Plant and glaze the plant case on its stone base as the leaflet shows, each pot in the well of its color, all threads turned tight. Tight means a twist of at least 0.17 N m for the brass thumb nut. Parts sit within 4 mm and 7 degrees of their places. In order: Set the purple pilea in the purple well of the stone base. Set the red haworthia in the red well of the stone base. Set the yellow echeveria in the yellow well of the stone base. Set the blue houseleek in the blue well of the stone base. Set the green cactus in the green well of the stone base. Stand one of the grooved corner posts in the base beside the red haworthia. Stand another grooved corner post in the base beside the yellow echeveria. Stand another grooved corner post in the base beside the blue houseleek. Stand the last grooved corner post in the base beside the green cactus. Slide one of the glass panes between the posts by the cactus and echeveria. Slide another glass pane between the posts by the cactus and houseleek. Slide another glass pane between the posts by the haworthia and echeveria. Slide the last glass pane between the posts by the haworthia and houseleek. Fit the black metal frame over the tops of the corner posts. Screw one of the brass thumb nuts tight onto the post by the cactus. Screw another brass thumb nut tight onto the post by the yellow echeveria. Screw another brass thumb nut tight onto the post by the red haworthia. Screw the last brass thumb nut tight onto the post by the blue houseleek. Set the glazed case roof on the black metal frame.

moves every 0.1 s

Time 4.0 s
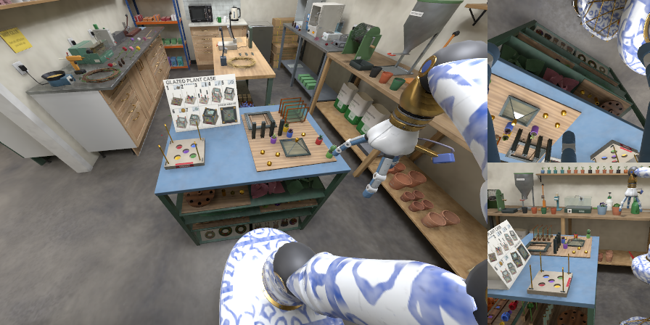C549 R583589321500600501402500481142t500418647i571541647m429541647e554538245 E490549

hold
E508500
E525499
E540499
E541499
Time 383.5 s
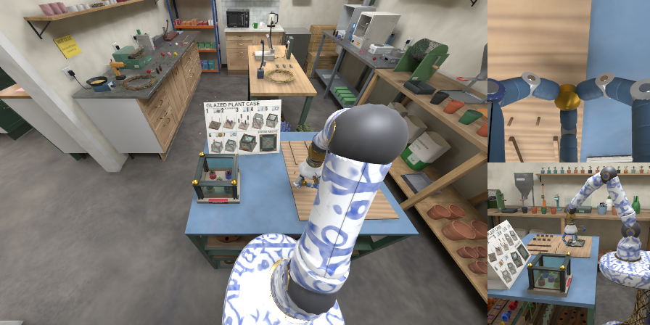C549 R565656355500600500410500543019t500482631i515508632m485509632e545541297 E500549

R452485519500470500500
R452485519501469501500
R452484520501469501500
R452484520500469501500
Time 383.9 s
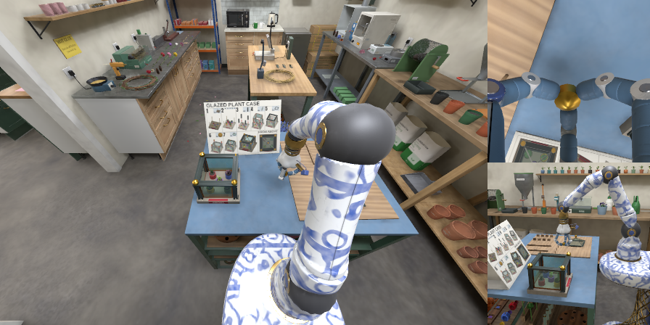C549 R544649364500600500400500498019t500482631i515508632m485509632e540541296 E500549

R452485519500468501500
R453485519500469501500
R452484519501470501500e486506510
R452485520501471501500
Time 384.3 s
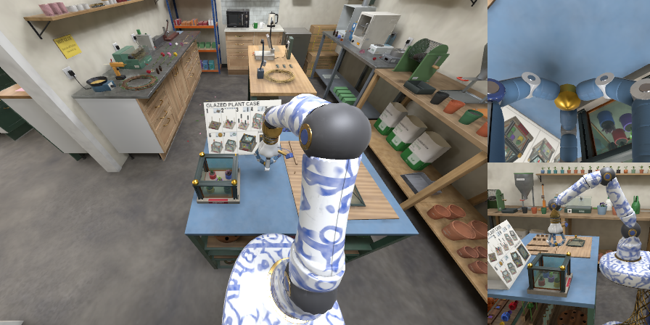C549 R522643372499600500412499453019t500482631i515508632m485509632e535542299 E500549

R452485520501472501500
R453485520500473500500
R452484520500475500500
R454485519501478501500
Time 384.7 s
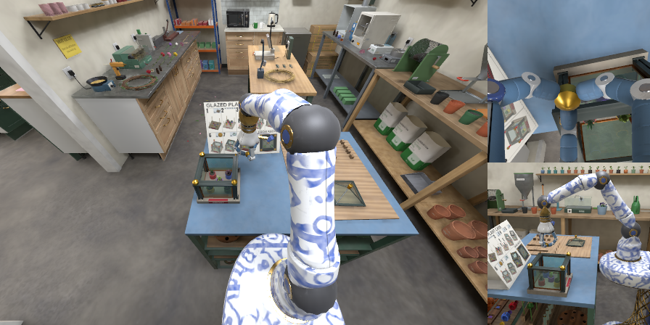C549 R504637379500600500434500425019t500482631i515508632m485509632e529547306 E500549

R461490516501483501500
R470496512500488501500t500505498i493495496m507495495
R481503507500493501500
R491508503501496500500
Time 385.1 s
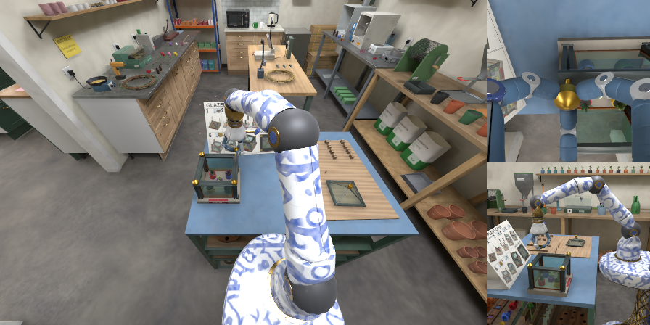C549 R491635384499600500450499414019t500481632i515508632m485508632e524552312 E500549

R498506501
hold
R501500500500500501500
hold
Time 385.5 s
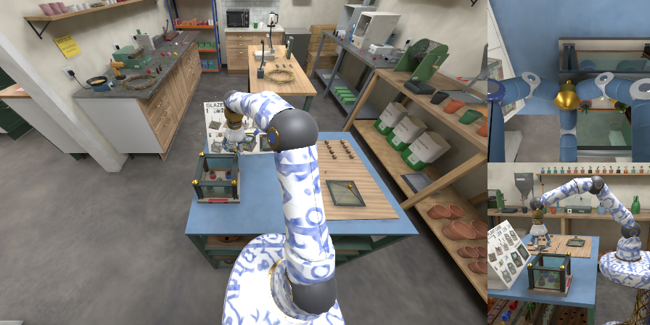C549 R490637385499600500451500413019t500481632i515508632m485508632e524553313 E500549

hold
hold
R500501500
R500503499
R500504499
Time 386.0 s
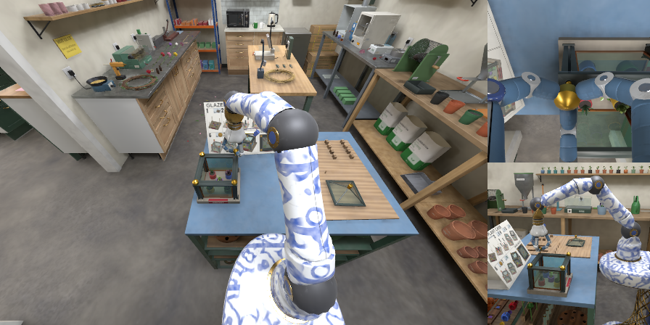C549 R490638385498600500451499413019t500481632i515508632m485508632e524553313 E500549

R500504499
R500504499
R500505500
R500505500
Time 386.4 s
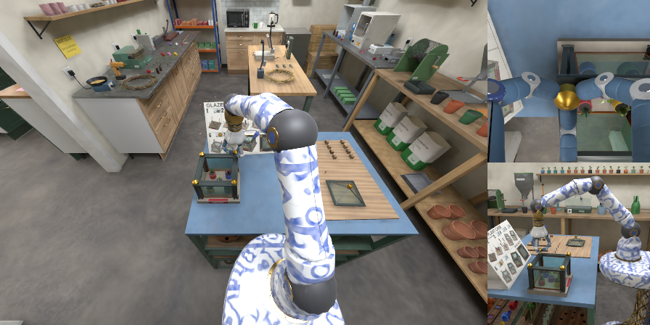C549 R490640384499600500451500413019t500481632i515508632m485508632e524553313 E500549

R500506500
R500505500
R501503500
hold
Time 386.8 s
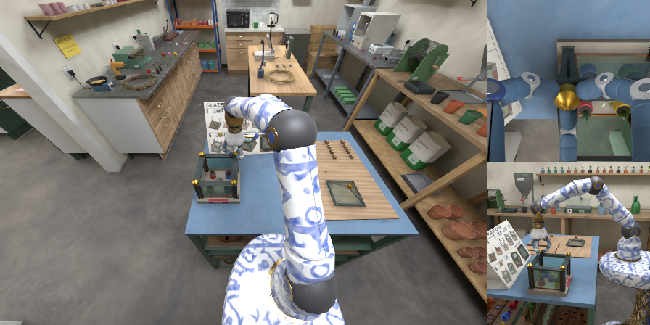C549 R490641384499600500451500413019t500481632i515508632m485508632e524554314 E500549

hold
R500500500500525500500t500506496i492494494m509494494
R500500500500549500500t500507495i491494493m510493493
R500499500499559500500t500508495i490494493
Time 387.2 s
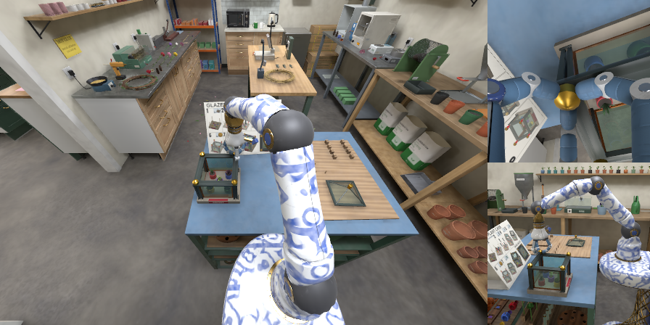C549 R490642384499600501417499444019t500482632i515508632m485508632e522553313 E500549

R501499500499560500500
R501499500499559500500m510492492
R501499500499559500500e486500495
R501499499499559499500
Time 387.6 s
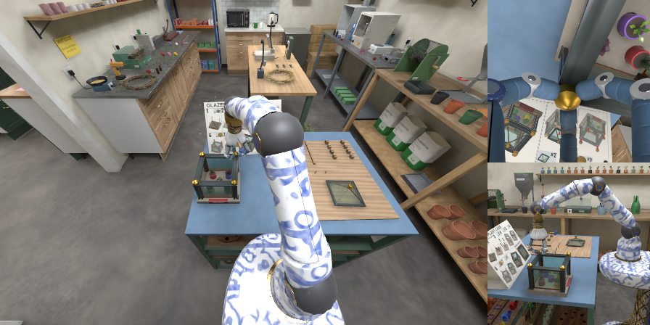C549 R490642384498600500404498529019t500482632i515508632m485508632e517553311 E500549

R501499499499560499500
R501499499499560500500
R501499499499560500500
R501499498499559500500
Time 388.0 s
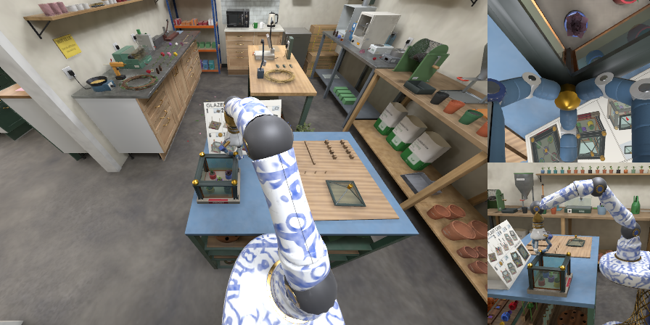C549 R490642385499600500462499592019t500482632i515508632m485509632e512554310 E500549

R501499498499559500500
R501499498499559500500
R501499498499559499500
R501499498499560499500e485504495
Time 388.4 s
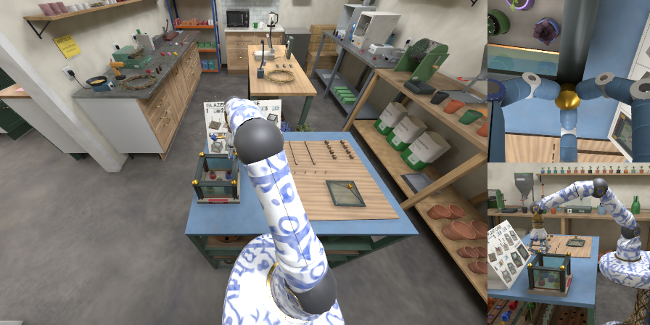C549 R490642385499600500547500588019t500482632i515508632m485509632e507555308 E500549

R500499498499559500500
R500499497500559500500
R500499498499560500500
R500499498499559500500
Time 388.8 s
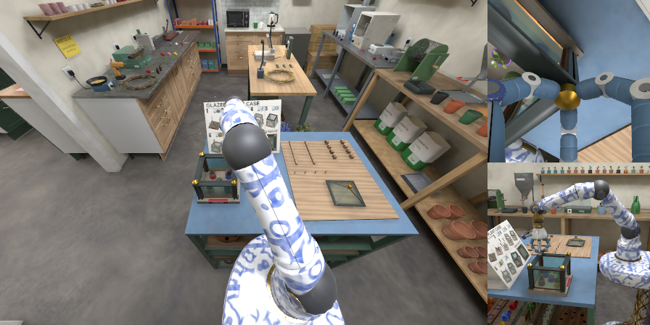C549 R490642385498600500598502519019t500482632i515508632m485508632e502557307 E500549

R499499498499559499500
R499499498499559499500
R499499498499559500500e484509496
R499499499499559500500
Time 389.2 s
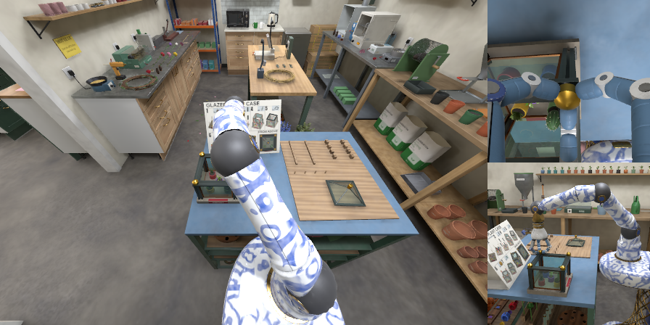C549 R490641384498600500577501436019t500482632i515508632m485508632e496559305 E500549

R499499499499556499500
R499499499500535499500
R499499499500513500500
hold
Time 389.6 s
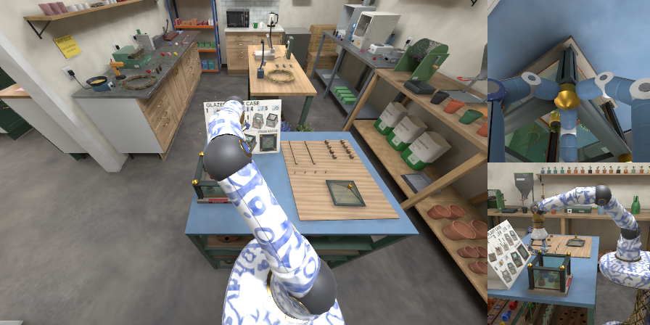C549 R490641384499600501543501410019t500482632i515507632m485508632e492562304 E500549

hold
R500499500500497500500t500506496i492496495m507494494
R500499500500491500500t500502499i497498499m503498499
R500499499500472500500t500499500i501500500m500501500
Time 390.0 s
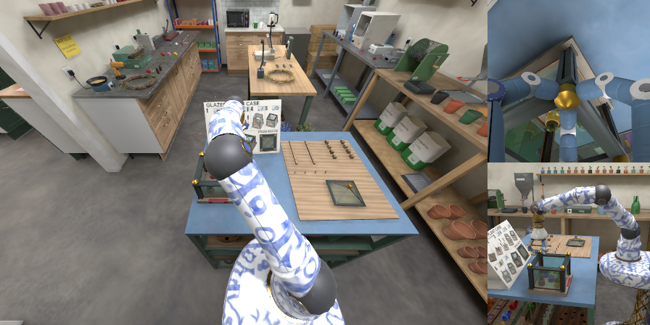C549 R490641384499600500553501415020t500481632i515508632m485508632e493562305 E500549

R500499499500452500500t500499500m499501500
R500500500501442501500t500498500i502501500m498501500
R500500500501440501500t500498500m498501500
R500499499501440500500t500497500i503501500m497502500
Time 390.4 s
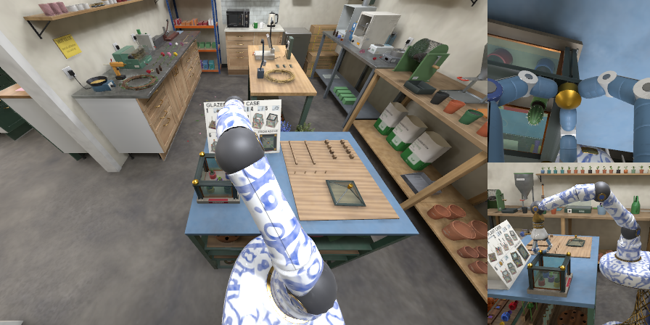C549 R490641384499600500596501473024t500479632i517509632m483509632e498558306 E500549

R500499500501441500500i503501499
R500499500501441501500i502501499e510495503
R500499500500441501500
R500499499500440500500i501501500m499501500
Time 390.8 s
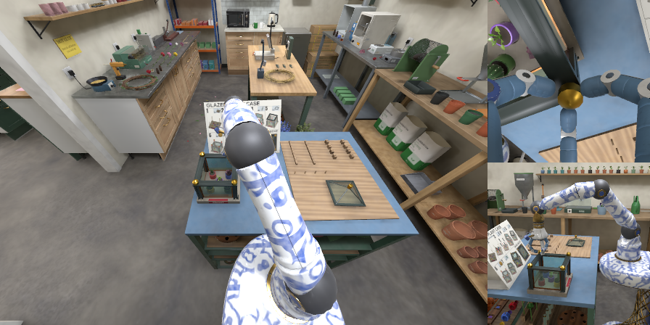C549 R490641384499600500575501566029t500477632i520510632m481511632e503556307 E500549

R501499500501440500500i500501501
R501499500501441501500
R500500500501441501500i500501501
R500500500500441500500
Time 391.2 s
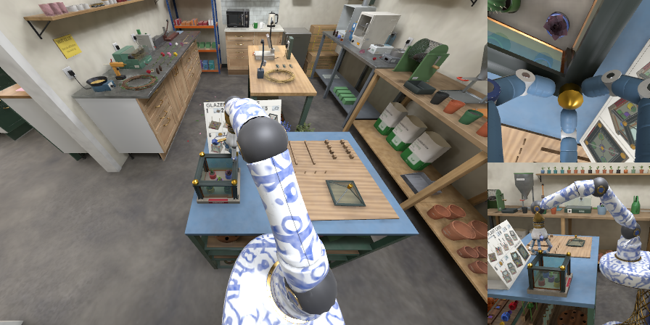C549 R490641384499600501497499600031t500476632i520511633m480511632e509554308 E500549

R500499500500441500500
R500499500501441500500
R500499500501440501500
R500499500500441500500
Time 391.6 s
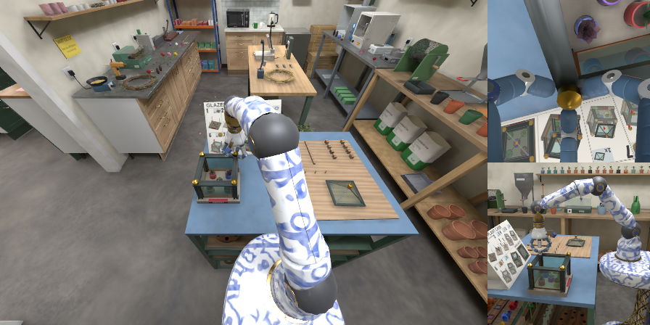C549 R490641384499600501420499560031t500476632i520511633m480512632e514553310 E500549

R501500501500441500500e508500504
R500500500500441500500
R500500499501441500500
R500499500501440500500
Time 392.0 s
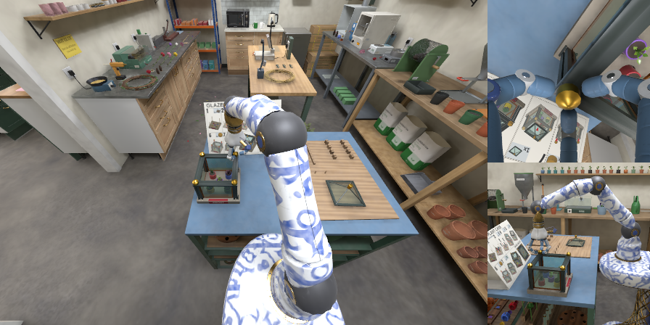C549 R490641384499600501403499477031t500476632i520511633m480512632e519553312 E500549

R500499500500441500500
R500499500500441500500
R501500500500441501500
R501500500500440501500
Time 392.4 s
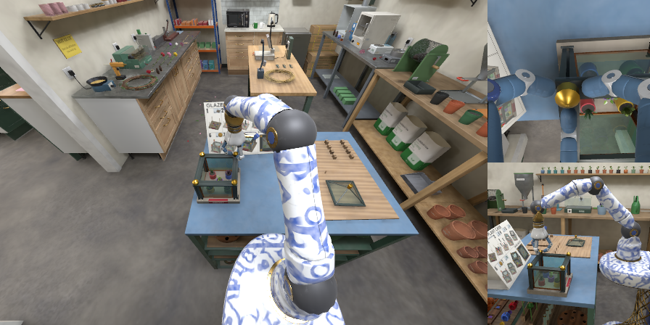C549 R490641384499600500457499410031t500476632i520511633m480512632e524554314 E500549

R500500500501444500500
R500499500501466500500
R500499500500488500500
hold
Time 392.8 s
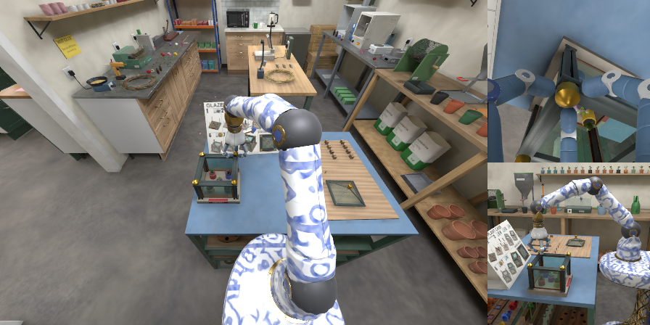C549 R490641384499600500498500400031t500476632i520511633m480512632e527554315 E500549

hold
R500500500500501500500t500503500i497499500m502499500
R500500500500503500500t500505500i496498500m504498500
R500501500500504500500i496498500
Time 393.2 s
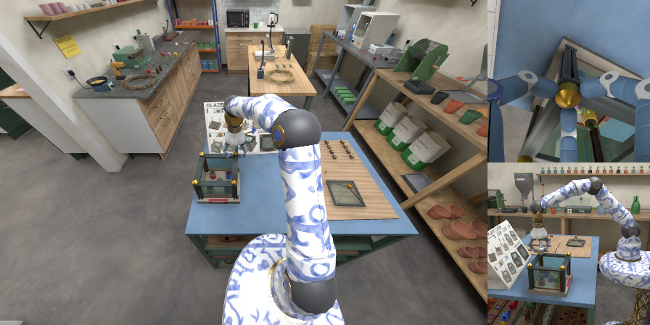C549 R490641385499600500495500400025t500480632i518510633m482510632e527554315 E500549

R500500500500508500500t500504500i496497500m504498500
R500500500500528500500t500498500i496497500m500499500
R500500500500548500500t500499500i499500500m500499500e488498494
R500500500500557500500t500503498i495498496m505496497
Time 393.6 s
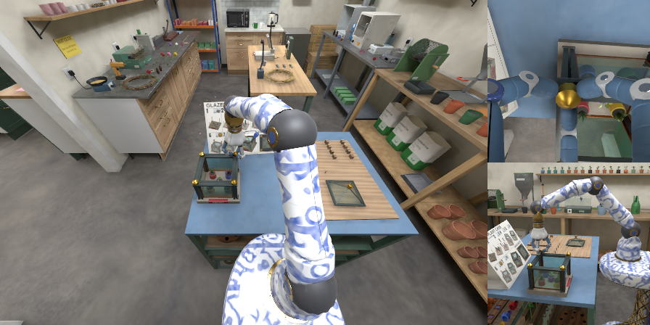C549 R490641385499600500457500410023t500480633i516508633m483510633e524554314 E500549

R500500500499558500500t500507496i491495493m510494493
R500500500499559500500t500509495i487493491m513492491
R500499500499559500500i488494492
R500499500500559500500
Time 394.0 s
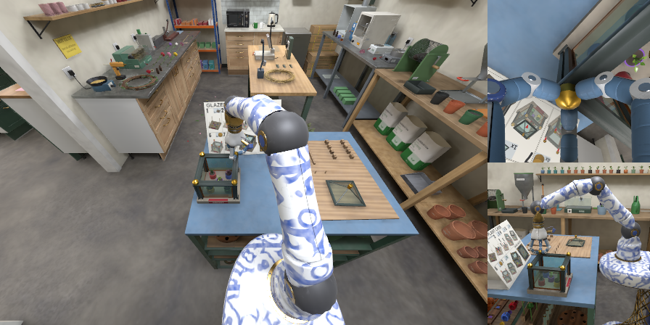C549 R490641384498600500401498485019t500482631i515507632m485509632e520553312 E500549

R501499500500559499500i488495492
R501499500499559499500
R501499500499559500500m511493492
R501499500500559500500e487501495
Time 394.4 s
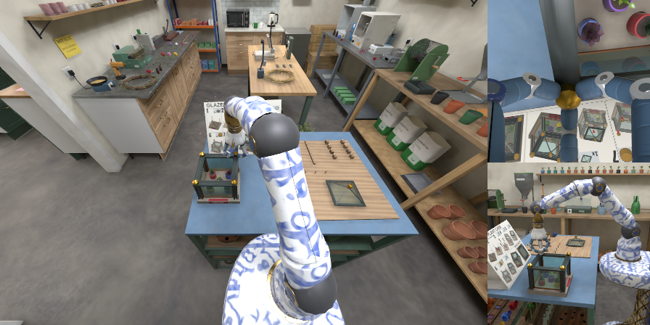C549 R490641385499600500426499567019t500482631i515508632m485509632e515554311 E500549

R501499499500559500500
R501499499499559500500
R501499499499559500500
R501499499499559499500
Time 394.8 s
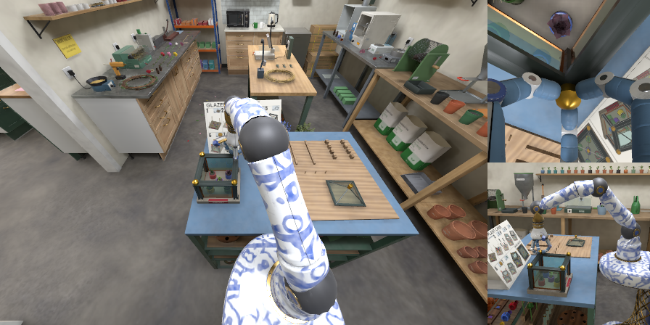C549 R490641385499600500505500600019t500482632i515508632m485509632e510554309 E500549

R502499499499558499500
R502499499499559500500
R501499498500559500500e485503495
R501499498499559499500
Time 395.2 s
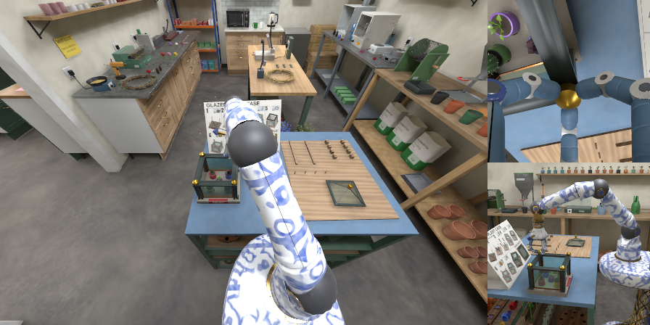C549 R490641385498600501580501560019t500482632i516507632m485509632e505556307 E500549

R501499498499559499500
R501499498499558499500i487496492
R501499498499559500500
R501499498499559500500
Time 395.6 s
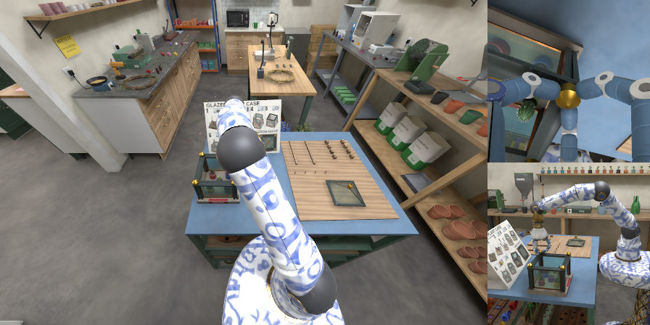C549 R490641385498600501597502477019t500482632i515507632m485509632e499558306 E500549

R501499498499559499500
R501499498499559499500
R501499498499555500500e486509497
R501499499499535500500
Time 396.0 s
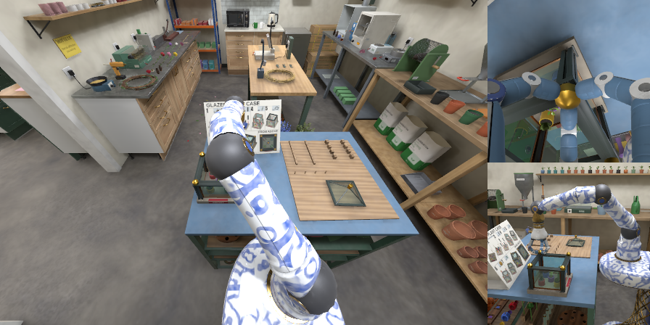C549 R490641385499600501556501417019t500482632i515507632m485509632e494561304 E500549

hold
Rt500506496i489498494m509494494
Rt500505497i491499496m507496495
Rt500504498i493499497m506496496
